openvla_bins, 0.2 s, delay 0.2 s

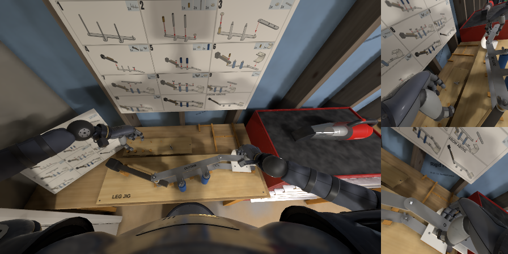R 260 160 661, -9 56 82, 0 -82 57, 30, tips 16 23 124, 21 69 126, 3 68 125, -13 67 122, -27 65 110. L -261 80 614, 21 68 71, -60 66 -45, 32, tips 15 -15 125, 15 -79 126, 6 -44 74, -10 -41 66, -21 -39 60. Base. Camera 776, 0 -59 -80

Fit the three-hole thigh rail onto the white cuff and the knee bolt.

133 116 117 128 126 125 112 128 124 128 128 132 128 128 132 128 128 133 128 128 134 128 144 131 152 132 101 103 93 128 128 128 128 128 128 128 128 128 128 128 128 128 128 128 128 128 128
